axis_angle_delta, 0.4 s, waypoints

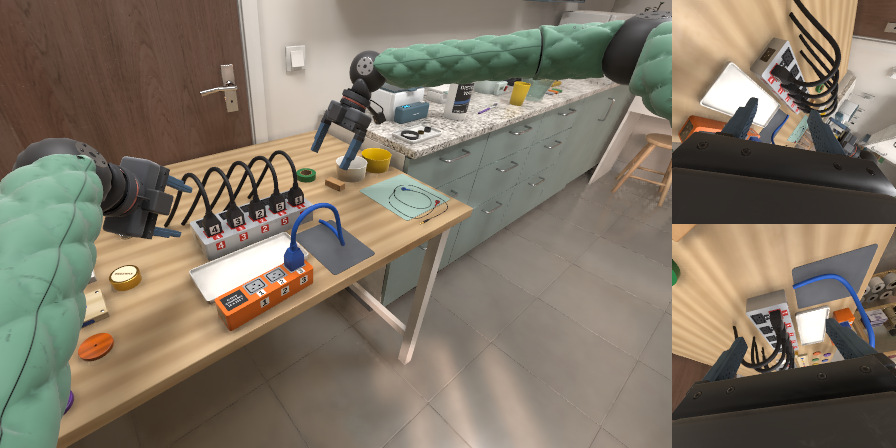R 554 -846 168, 38 33 -87, -65 76 0, 110. L 802 -562 175, -15 -72 -68, -13 -67 73, 70. Camera 510 -87 511, 2 -81 -59, -100 -6 4

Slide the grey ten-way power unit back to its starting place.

done
